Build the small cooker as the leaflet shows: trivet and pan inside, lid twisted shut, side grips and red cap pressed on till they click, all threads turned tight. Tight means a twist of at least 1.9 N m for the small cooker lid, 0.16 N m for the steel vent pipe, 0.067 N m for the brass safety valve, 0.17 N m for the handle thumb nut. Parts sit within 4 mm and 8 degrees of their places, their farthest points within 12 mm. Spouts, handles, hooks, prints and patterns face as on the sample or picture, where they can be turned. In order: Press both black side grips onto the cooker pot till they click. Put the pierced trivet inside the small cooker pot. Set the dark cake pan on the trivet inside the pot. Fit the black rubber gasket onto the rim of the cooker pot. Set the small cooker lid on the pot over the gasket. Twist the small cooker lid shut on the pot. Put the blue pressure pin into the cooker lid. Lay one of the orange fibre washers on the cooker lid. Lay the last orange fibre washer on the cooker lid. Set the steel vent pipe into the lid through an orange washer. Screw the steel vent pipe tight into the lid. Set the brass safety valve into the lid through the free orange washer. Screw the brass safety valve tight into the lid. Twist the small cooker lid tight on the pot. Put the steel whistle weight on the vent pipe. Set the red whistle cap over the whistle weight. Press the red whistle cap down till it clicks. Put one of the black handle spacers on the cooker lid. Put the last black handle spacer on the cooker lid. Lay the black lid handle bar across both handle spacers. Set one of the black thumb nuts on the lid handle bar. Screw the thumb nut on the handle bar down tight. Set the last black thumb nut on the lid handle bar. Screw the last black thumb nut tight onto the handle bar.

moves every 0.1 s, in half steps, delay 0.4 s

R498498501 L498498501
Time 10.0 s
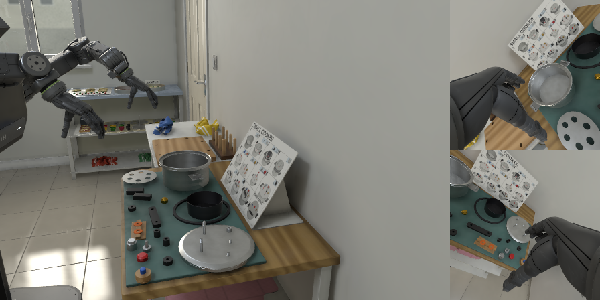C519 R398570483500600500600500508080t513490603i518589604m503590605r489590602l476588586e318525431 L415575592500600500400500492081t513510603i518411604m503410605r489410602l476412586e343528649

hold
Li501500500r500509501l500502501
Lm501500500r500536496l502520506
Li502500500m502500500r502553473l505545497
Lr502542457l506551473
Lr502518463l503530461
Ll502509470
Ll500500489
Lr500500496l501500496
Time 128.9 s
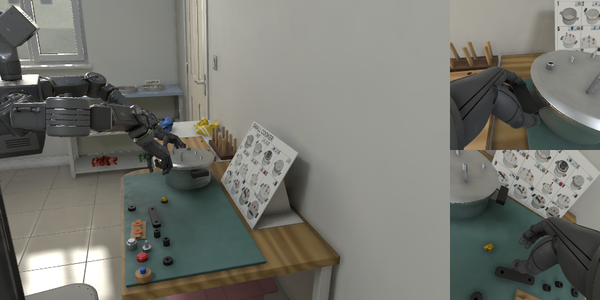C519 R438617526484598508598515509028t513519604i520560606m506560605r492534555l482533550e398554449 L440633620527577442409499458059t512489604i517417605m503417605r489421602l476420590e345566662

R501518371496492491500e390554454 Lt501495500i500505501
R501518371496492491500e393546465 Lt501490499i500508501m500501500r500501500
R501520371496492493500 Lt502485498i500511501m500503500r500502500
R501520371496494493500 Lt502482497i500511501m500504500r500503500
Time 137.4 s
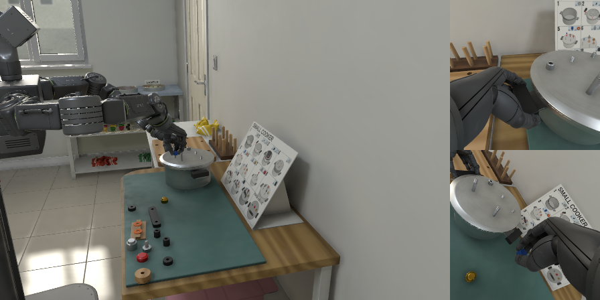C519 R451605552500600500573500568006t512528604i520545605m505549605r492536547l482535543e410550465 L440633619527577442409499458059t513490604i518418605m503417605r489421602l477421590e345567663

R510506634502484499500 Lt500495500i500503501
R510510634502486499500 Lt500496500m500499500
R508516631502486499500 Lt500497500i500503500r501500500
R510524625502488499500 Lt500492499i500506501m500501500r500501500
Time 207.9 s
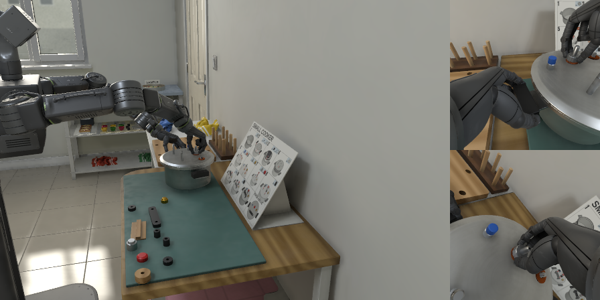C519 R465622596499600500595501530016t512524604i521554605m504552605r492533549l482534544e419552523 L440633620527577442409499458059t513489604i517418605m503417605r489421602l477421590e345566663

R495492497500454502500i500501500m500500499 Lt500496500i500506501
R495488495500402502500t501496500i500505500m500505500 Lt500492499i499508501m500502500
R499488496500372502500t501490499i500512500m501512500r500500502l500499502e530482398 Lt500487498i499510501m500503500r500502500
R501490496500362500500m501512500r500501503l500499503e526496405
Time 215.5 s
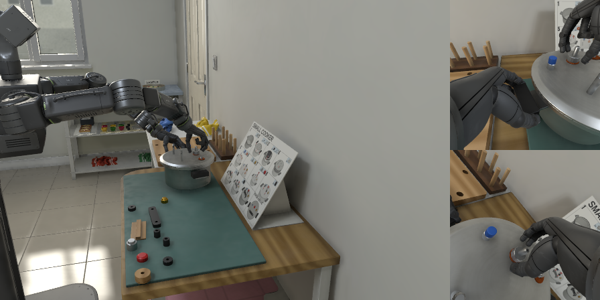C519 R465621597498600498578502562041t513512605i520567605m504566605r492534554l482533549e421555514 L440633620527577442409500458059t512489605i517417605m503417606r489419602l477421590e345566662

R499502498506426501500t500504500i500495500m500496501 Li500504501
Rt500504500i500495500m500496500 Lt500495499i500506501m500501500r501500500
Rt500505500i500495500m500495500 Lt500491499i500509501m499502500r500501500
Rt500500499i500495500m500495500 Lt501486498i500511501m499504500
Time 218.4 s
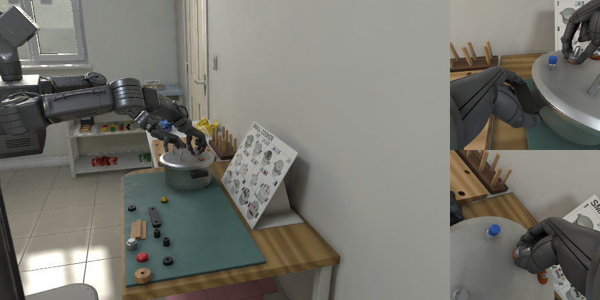C519 R465622596499600500588501547015t511524604i520551605m503554605r492535547l482535543e420551518 L441633619527577442409499458060t513489604i518417605m504416605r489420602l477421590e346566662

Lt500493499i500510501m500502499
Lt500489499i499512502m500504500r500501500
Lt500485498i499513502m500505500
Lt500488498i499510501m500504500
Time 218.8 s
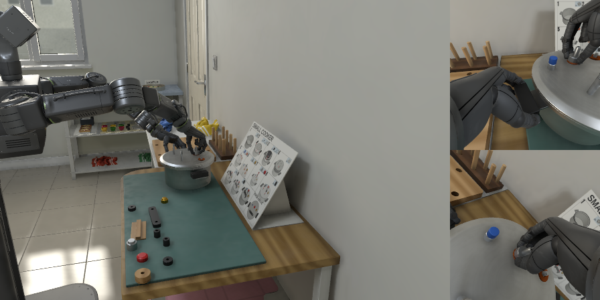C519 R465622597498600501593501537015t510524604i520550605m503555605r492535547l482535543e419551520 L441633619527577442409500458061t512489605i518416605m504415606r489420602l477421590e346566662

Rt512526489m501485493r500501500 Lt500491499i500508501m500502500
Lt500495499i500506501m500501500
Lt500496500i500505501
Rt509519493i498492497m501489495 Lt500497500i500504501m500500501
Rt503506499i499498499m500497499 Lt500498500m500499500
Rt500499500i500501500m499500500 Lt500498500i500504501
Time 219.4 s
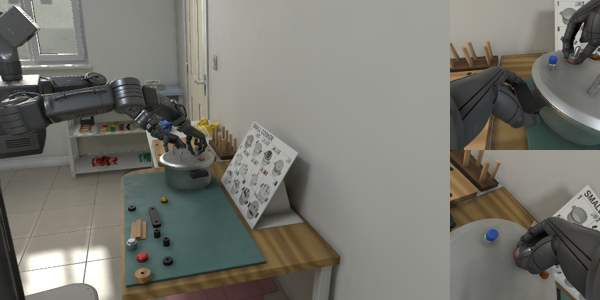C519 R465622597498600501594501534016t510524604i520550605m505555605r492536547l482535542e419551521 L441633619527577442409499458061t512489604i518416605m504415606r489421602l477421590e346566662

Rt500499500i500502500m499501500 Lt500496500i500506501m500502500
Rt501499500i500502500m500502500 Lt500492499i499510501m500503500
Rt501499500i500502500m500502500 Lt500489499i499511502m500504500r500501500
R497498497t502495500i500508500m500506500r500499501l500500501
Rt503492500i500512500m501507500r500498503l500498504 Lt500491499i500507501m500502500
Rt502495500i499509500m501504500r500499505l500499503 Lt500494499i500506501m500501500
Ri499504500m501501500l501498503 Lt500496500i500505501
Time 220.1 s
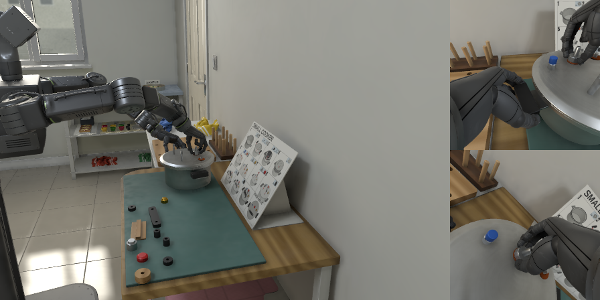C519 R465622597498600501594501533021t509521604i521553605m504558605r492536547l482535542e419551521 L441633619527577442409499458060t513489604i517417605m504416605r489421602l477421590e346566662

Rt501500500r500500502l501499504 Lt500497500i500505501m500501500
Rr500500502 Lt500498500i500504501m500499500
hold
Rr500500502 Lt500496500i499506501m500501500
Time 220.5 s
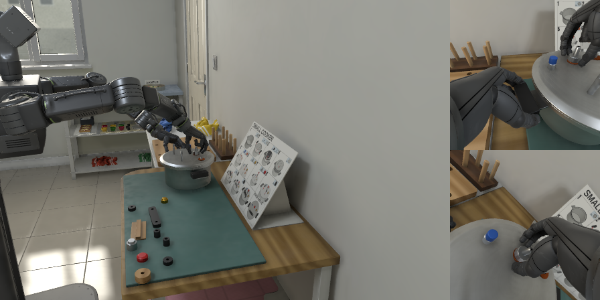C519 R465622597498600501594501533036t512515604i520564605m505564605r492534552l482533547e419551521 L441633619527577442409499458061t512489604i518416605m504416605r489422602l477421590e346566662

Rr500500502l500500501 Lt500493499i499509501m500503500
Lt500490499i499511502r501501500
Lt500491499i500508501
R497486497 Lt500493499i500506501
R497466497t500499500i500501500m501501500 Lt500495499i500505501m500501500
R494438490500498500500 Lt500496500
R490416479500496500500m500501500e497454470 Lt500497500i500504501r500499500
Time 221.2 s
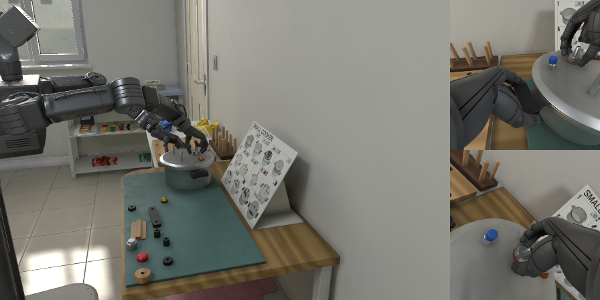C519 R465622597498600501594501533036t512515604i520564605m505563605r492534555l482532550e419551521 L441633619527577442409500458060t513489604i517417605m504416605r489422602l477421590e346566662

R476420453500490500500e498446440 Lt500498500m500500501
R459444421500486498500e497450405 Li500503501
R445472393500482500500e497466380 Li500504501
R440494379500480500500e492480369 Lt500494500i499508502m500502500r500501500
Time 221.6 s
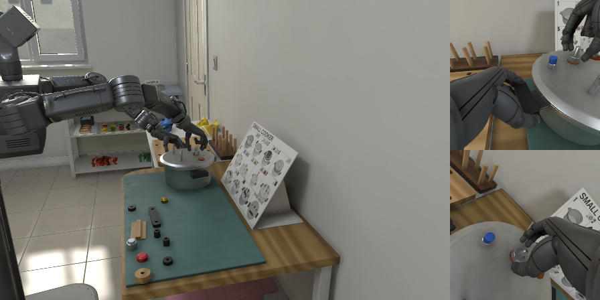C519 R464614596499600501594501534037t512514604i520565605m506564605r492534555l482532550e419547518 L441633619527577442409499458061t513489604i518416605m504416605r490422602l477421590e346566662

R439510375498482500500 Lt500489499i499512502m500504500
R436524376498482500500 Lt501485498i499514502m500505500r500502500
R437540381498484501500e479536370 Lr500502500
R438552385500484502500e475554379 Lt501487498i500510501
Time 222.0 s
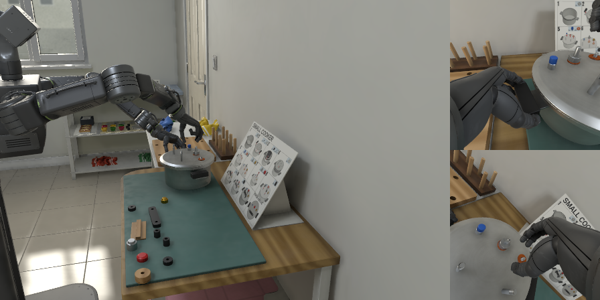C519 R457607581500600501590500543037t512514604i520565605m505564605r492534555l482532550e418539499 L441633619527577442409500458061t513489604i518416605m504415606r490422602l477421590e346566662

R444572395500486502500e473574387 Lt500490499i500508501m500503500r501500500
R450586406500488502500e471580403 Lt500493499i500507501m500501500r500499500
R460600423498490501500e477572431 Lt500495500i500506501r500498500
R470606444 Lt500496500i500505501m500501500
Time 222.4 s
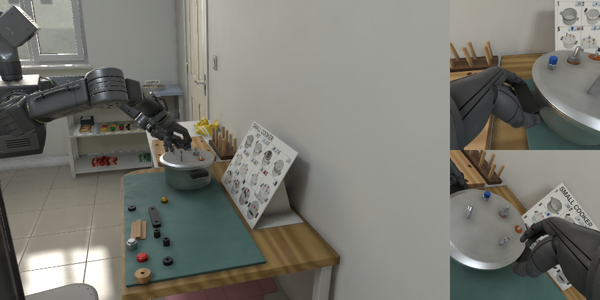C519 R448611563500600500586499550037t512514604i520565605m505564605r492534555l482532550e414543477 L441633619527577442409500458059t513488604i517417605m504416606r489423602l477421590e346566662

R480598464498496500500 Lt500497500i500504501
R486580480500498500500e500552492 Lt500498500m500501500
R492552490e501538496 Lt500497500i500505501
R495528495e498526500 Lt500493499i500509501m500502500r501501500
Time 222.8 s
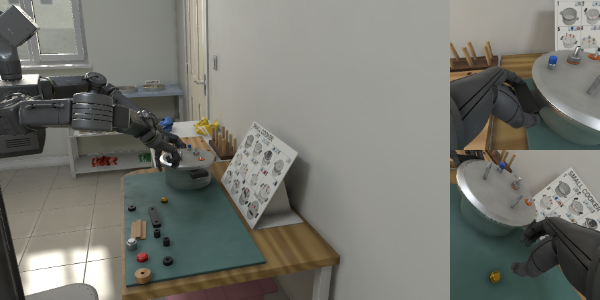C519 R441626548500600500583500556037t512514604i520565605m505564605r492534555l482532550e410556464 L441633619527577442409499458060t512489604i518416605m504415605r489422602l477421590e346566662

Lt501490499i500511502m500503500
hold
Lt500492499i500507501r500501500
Lt500493499i499506501m500502500
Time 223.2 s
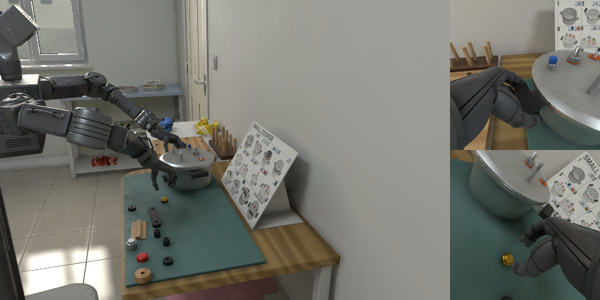C519 R439639544500600500582500557037t512514604i520565605m505564605r492534555l482532550e410563463 L441633619527577442409499458061t512489605i518416605m503415605r489422602l477421590e346566662

Lt500495500m500501500r500499500
Lt500496500i500505501
Lt500497500i500504501
R498498501 Lt500498500m500500501
Lt500497500
Lt501494499i500509501m500502500
R498498500 Lt501489499i500512502m500504500r500501500
Lt501485498i500513502m500504500r500502500
Lt501487499i500509502
R498500500 Lt500491499i500507501m500502500r501500500
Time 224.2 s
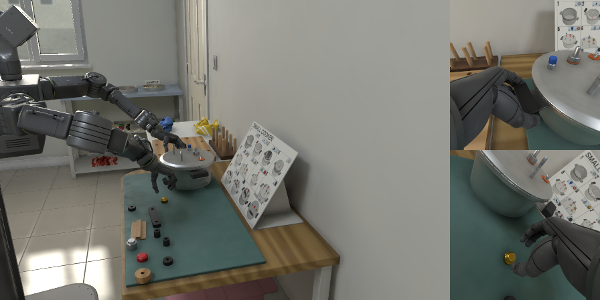C519 R439640544500600500582500557037t512514604i520565605m505564605r492534555l482532550e410563463 L441633619527577442409499458060t512489604i517417605m503416606r489422602l477421590e346566662

R498512500 Lt500494499i500506501m500501500
R499526498 Lt500496500i500505501r501499500
R499540498 Lt500497500m500501500
R499546498 Lt500498500i500504501m500500499
R498544500 Lr500499500
R496534499 Lt501494499i500509501m500502500
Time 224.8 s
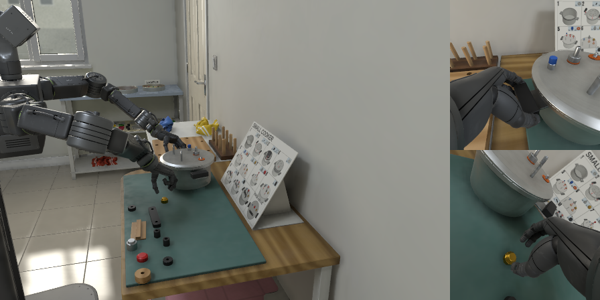C519 R439641544500600500582500557037t512514604i520565605m505564605r492534555l482532550e410564463 L441633619527577442409499458060t512489604i518416605m503416605r490423602l477421590e346566662

R496520499 Lt501492500i499510502r500500499
Lt500493499i500508501
Li500506501
Rt500503500i500497500m500496500 Lt500495500i500505501r500499500
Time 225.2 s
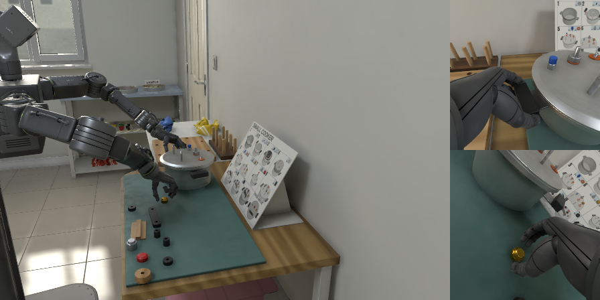C519 R439649544500600500582500557037t512514604i520565605m505564605r492534555l482532550e411568465 L441633619527577442409499458061t512489604i518416605m503415605r490422602l477421590e346566662

R498498500t500505500i500496500m500495500 Lt500496500m500501501
Ri500496500m500495500 Lt500497500i500504501
Rt500504500i500496500m500495500 Lt500498500m500500501
Rt500504500i500496500m500495500 Lt500495500i500508502m500501500
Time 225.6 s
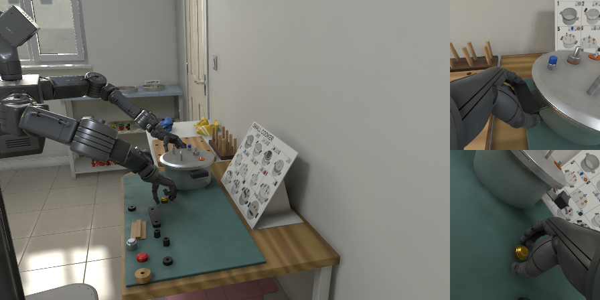C519 R439650544500600500582500557034t512516604i520563605m505562605r492534555l482532550e411569465 L441633619527577442409499458060t512489604i518416605m503416605r489422602l477421590e346566662

Ri500496500m500495500 Lt501490499i499511502m500503500
Rt500504500i500496500m500495500 Lt501486498i499513502m500505500r501500500
Rt500504500i500496500m500499499 Lt501485498i499514502r501501500
Rt500499500i500496500m500500499 Lt501486498i500511501
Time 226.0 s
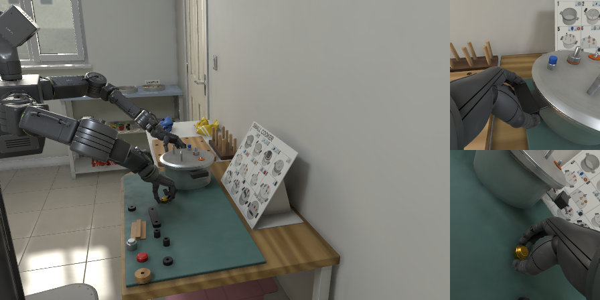C519 R439650544500600500582500557024t512520604i520559605m505557605r492534555l482532550e411569465 L441633619527577442409499458061t512489605i518416605m503415606r489422602l477421590e346566662

Ri500498500 Lt501489498i500509501m500503500
Rt501507499m500495499 Lt500492499i500507501m500502500r500499500
Rt501513497i499497499m500494498r500500497l500500498 Lt500494499i500506501m500501500
Rt501508498i499498499m500496499l501500498 Lt500496500i500505501
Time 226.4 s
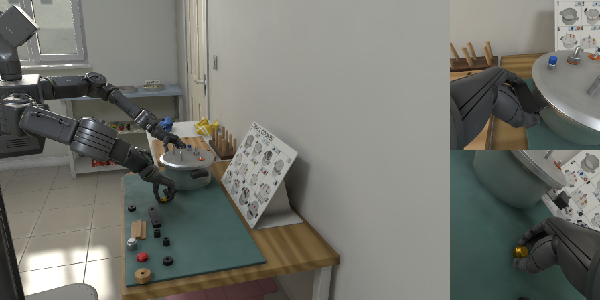C519 R439650544500600500582500557021t512521605i520555605m505555605r492534555l482532550e411569465 L441633619527577442409499458059t513488605i517417605m503416606r490422602l477421590e346566662

Rt500508498i499497499m500495499l501500498 Lt500497500i500504501m500500499
Rt500509498i500496499m500494498r500500498l501500498 Lt500498500
Rt500510498i500495499r500500498 Li500504501
Rr500500498l500500498 Li500504501m500500501
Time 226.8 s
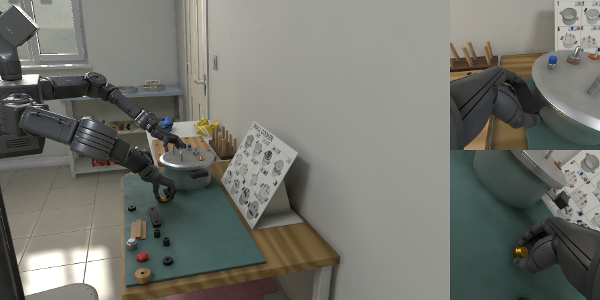C519 R439650544500600500582500557019t513522604i519554605m505554605r492534553l483532548e411569465 L441633619527577442409499458061t512489604i518416605m503416605r489422602l477421590e346566662

Rt500511498r500500498l500500498 Lt500496500i500506501m500501501
Rt501512497m500494498r500500498 Lt501494500i500508502m500502501
R498486500r500500498l500501498 Lt501491499i500510502m500503500r501501500
R500468500m499493497r500501498 Lt501489499i499511502m500503500
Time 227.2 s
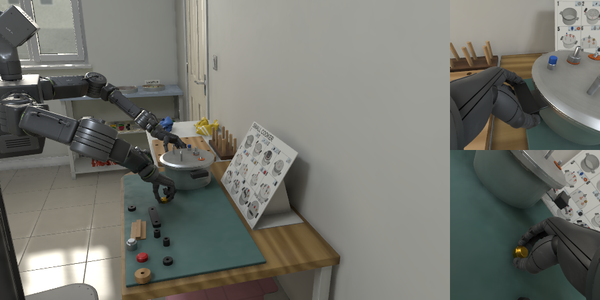C519 R439650544500600500582500557018t513522605i520553605m505554605r492534551l483532546e411569465 L441633619527577442409499458061t512489604i518416605m503415605r489422602l477421590e346566662

R503440505500496500500e500466498 Lt501488498i499512501m500503500
R509416512500492500500i499495498l500501499e500452498 Li499509501e502502499
R520400527500488500500t501513496r499501499e504442507 Lt500490499i500507501m500502500
R534394541500486500500t501515496m500492497 Lt500493500i500506501m500501500
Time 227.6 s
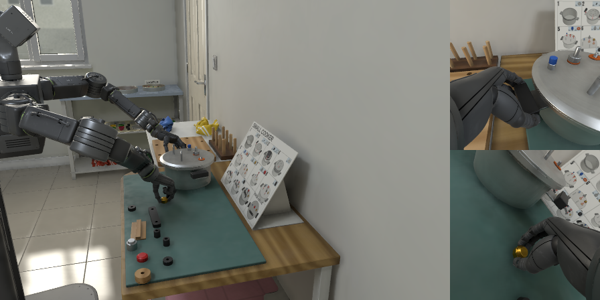C519 R439648544500600500582500557018t513523605i520553605m505554605r492534548l482533544e411568464 L441633619527577442409499458060t513489604i518417605m503416605r490423602l477421590e346566662

R547400556500482500500l500501499 Lt500495500i500505501m500501500r500499500
R556410568500480500500t500514496r500501499 Lt500497500m500501500
R564422579500480498500 Lt500497500i500504501m500499500
R568434586500478498500 Lt500498500
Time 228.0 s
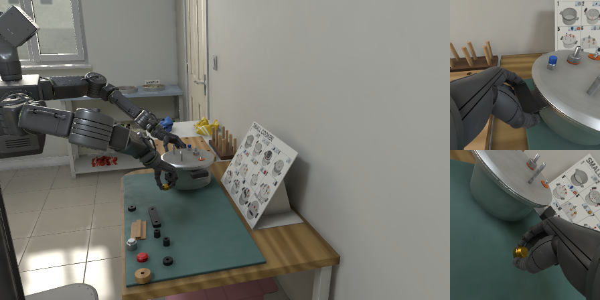C519 R444631549500600500578500563017t513523604i520553605m505554605r491535547l482534543e411559465 L441633619527577442409499458060t512489605i517416605m503416605r490422602l477421590e346566662

R573444591500478498500 Lt500496499i500507501m500501500
R575456593500478500500e529486603 Lt501492499i500510501m500503500r501500500
R575472591502478499500e526500607 Lt501489499i500511502
R570490586502480499500 Lt501490499i500507501r500501500
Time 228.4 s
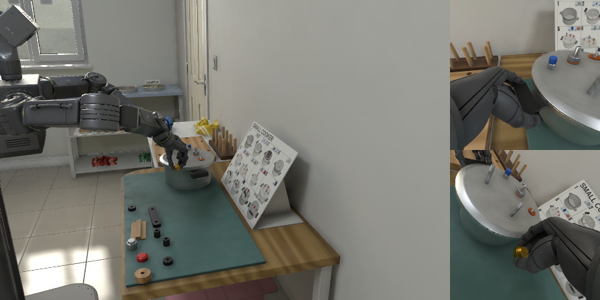C519 R453620560500600500571501571017t513523604i520553605m505554605r492536546l482535542e415552475 L441633619527577442409499458061t512489605i517416605m503415605r489422602l477421590e346566662

R556508568502484499500 Lt500493499i499506501m500501500
R537524545 Lt500495500i499505501
R517526523500496498500 Lt500497500i500504501m500500501r500499500
R506520508 Lt500497500
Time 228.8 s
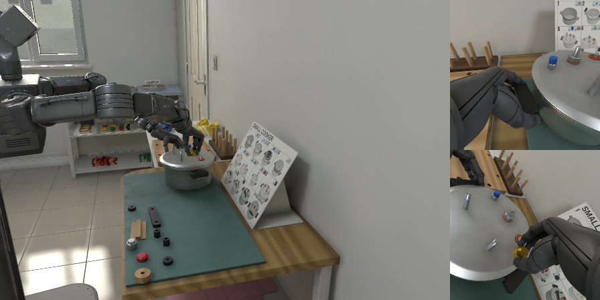C519 R466614576499600500561501579017t512523604i520553605m505554605r492536546l482535542e420551492 L441633619527577442409499458060t513489604i518417605m503416605r490422602l477421590e346566662

Lt500498500i500503501
Lt500496500i500507502m500501500r501500500
Lt500491499i499510501m500503499
R496498499 Lt501485498i499513502m500504500r501501500
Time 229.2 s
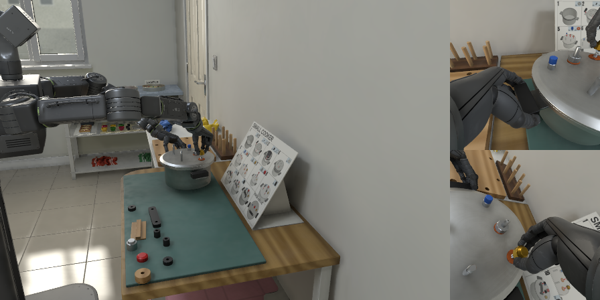C519 R471618582500600500558500582017t512523604i520553605m505554605r492536546l482535542e421555500 L441633619527577442409499458061t513490604i518416605m503415606r489422602l477421590e345566662

Lt501483497i499513501m500504500
Lt501486498i500509501m500503500
R497498497 Lt500491499i500507501m500502500
R495498497 Lt500494499i500506501m500501500
Lt500495500i500505501r500499500
Lt500496500i500504501m500501500
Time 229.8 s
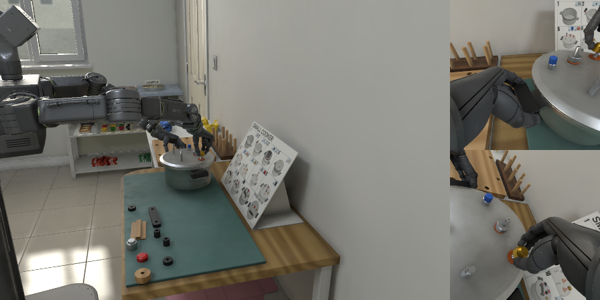C519 R471618582500600500558500582017t512523604i520553605m505554605r492536546l482535542e421555500 L441633619527577442409499458059t513488604i518417605m503416605r490422602l477421590e345566662

Lt500497500m500499500
Lt500498500i500503501
hold
R498498500 Lt500494499i499509501m500502500r500501500
Lt501489499i499511502m500504501
R498500500 Lt501488499i499511502
R496500499 Lt500489499i500508501m500502500
R496502499 Lt500491499i500507501
R496506499 Lt500492499
R496510499 Lt500494499i500506501m500501500r501500500
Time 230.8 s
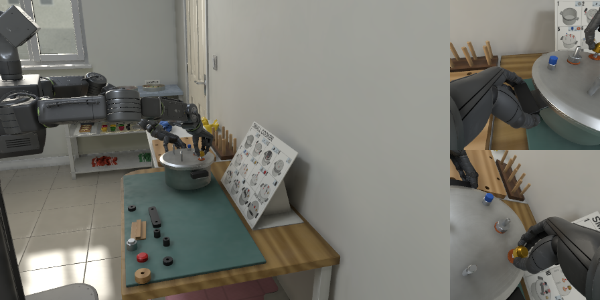C519 R471619582500600500558500582017t512523604i520553605m505554605r492536546l482535542e421555500 L441633619527577442409500458060t513489604i517417605m503416606r489423602l477421590e345566662

R498512500 Lt500496500i500505501m500501500
R497512497t499514496m500491496 Lt500497500i500504501m500499500r501499500
R497508497 Lt500498500i500503501r500499500
hold
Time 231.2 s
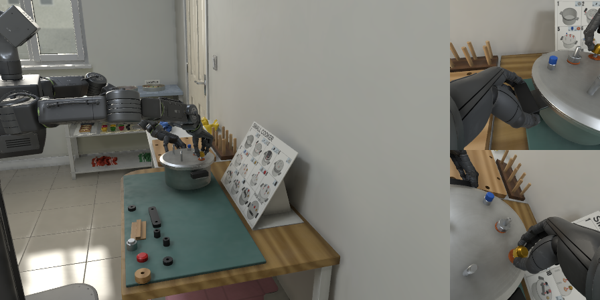C519 R471620582500600500558500582017t512523604i520553605m505554605r492536546l482535542e421556500 L441633619527577442409499458060t513489604i518417605m503416605r489423602l477421590e346566662

Lt500494499i499508501m500502500
Lt500490499i499511501m500503500r500501500
Lt501487498i499512501m500504500
Lt500489499i500508501m500503500
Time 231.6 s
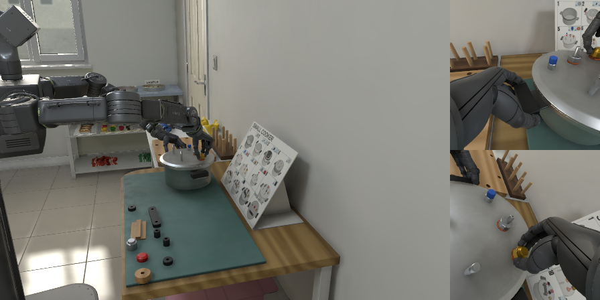C519 R471621582500600500558500582017t512523604i520553605m505554605r492536546l482535542e421557500 L441633619527577442409499458060t513489604i517417605m503416605r490422602l477421590e345566662

Lt500493499i500506501m500502500r501500500
R499500498500506500500t500516495i499494499m500490496 Lt500495500i500505501m500501500
R502500499500538500500t500518494i499493498m500489495 Lt500496500i500504501m500500501
R505498497500576500500 Lt500498500r500499500
R501498496500610500500e496460554 Li500503501
R497498497500628498500t501518494 Lt500497500i500506502
R493500496500636498500e491482592 Lt500493500i499510502m500502500r500501500
R492500498501640496500t500515495i499495498m499490496e485496607 Lt500488499i499512502m500504500r500502500
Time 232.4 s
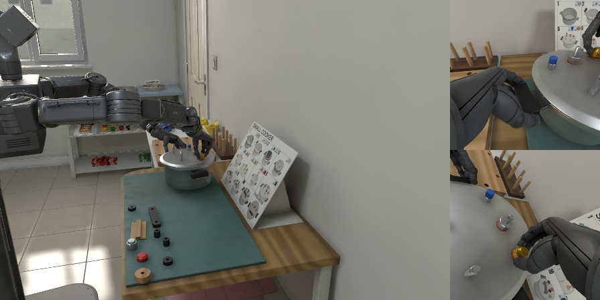C519 R471621582499600500566501575017t512523604i520553605m505553605r492536546l482535542e421554502 L441633619527577442409499458061t513489604i518416605m503415606r490422602l477421590e346566662

R494500499499642498500t500506499i499497500m500496499 Lt501482497i499514501m500505499
R497502497499638498500t500499500i500499500m501500500e472534629 Lt501483497m500504500r501500500
R497500497498602500500t500499500i500501500m500501500 Lt500485498i500510501m500503500
R497500497500554500500t500501500i500500499m500499500 Lt500490499i500508501m500502500
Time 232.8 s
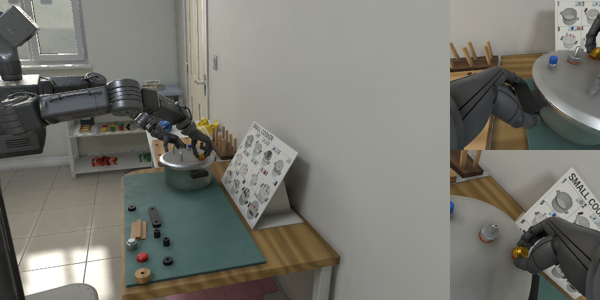C519 R471621582499600500599501512017t512524604i520553605m505554605r492536546l482535542e420550515 L441633620527577442409499458060t513489605i518417605m503416606r490422602l477421590e346566662

R494496499500484500500t500501500i500501500m499500500e501490496 Lt500493499i500506501m500501500
R492494498500424500500t500498500i500502500m500502500 Lt500495499i499505501
R493494496500384500500t500492499i500510500m500509499r500500501l500500502 Lt499496500i499504501m500501500r500499500
R497494495500366500500t500490499i500511500m500512499r500498505l500499502e520474390 Lt499497500m500499500
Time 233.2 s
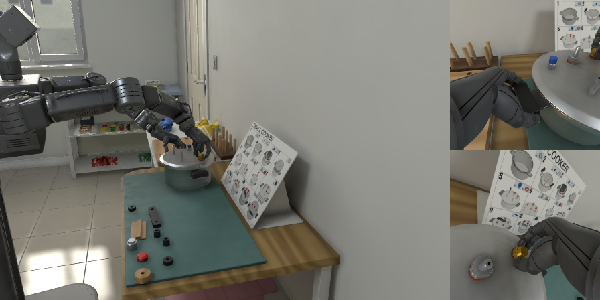C519 R471622582500600500583500445021t512521604i520554605m506555605r492536546l482535542e416554531 L441633619527577441409499458059t513488605i518417605m503416605r490423602l477421590e346566662

R502494499502360500500t501494500m500508500r500499504l501498505 Lt500498500i500504501
R506492499502360500500r500499505l500499503 Lt500497500
R504494501502364500500m500500501r500499504l501498503e509526424 Lt500494499i500508501m500502500
R500496498502372499500i499500500r500499504l501499502 Lt500490499i500511502m500503500r500501500
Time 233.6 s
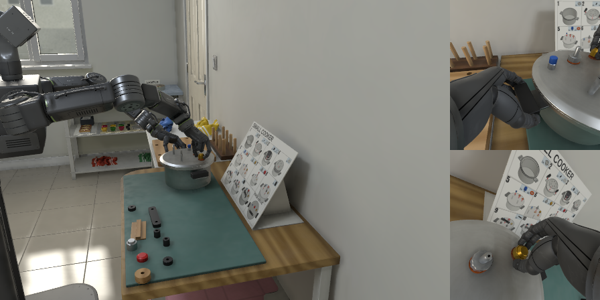C519 R471621581500600500598500482031t512517604i521560605m505561605r492536547l482535543e419549518 L441633619527577442409499458061t513489604i517416605m503416605r490422602l477421590e346566662

R496498499504378499500t500502500l500500503 Lt500489499m500503500
R492502500504378499500t500507499i499497500m500498499r500500501l500501501 Lt500491499i500507501
R492506500504378499500t500503500i500497500m500496500l500500501 Lt500494499i500506501m500501500
R497508497504380499500t500504500i500495500m500495500 Lt500496500i500505501r500499500
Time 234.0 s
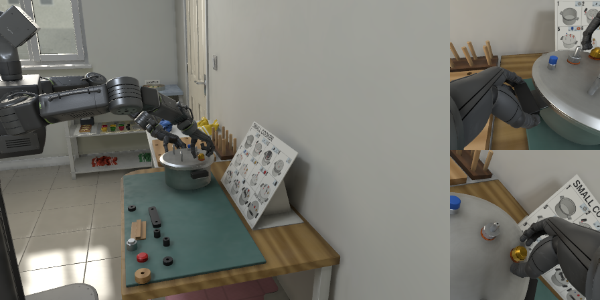C519 R471621582498600498582502558041t513512604i520566605m505566605r492534553l482533548e421551504 L441633619527577442409499458060t513489604i518417605m503415605r490422602l477421590e346566662

R501506496506392501500t500503500m500496500 Lt500497500i500504501m500500501
R499504498506426501500t500503500i500496500m500495500 Lt500497500
Rt500503500i500496500m500495500
Rt500503500i500496500m500495500 Lt500494499i499508501m500502499
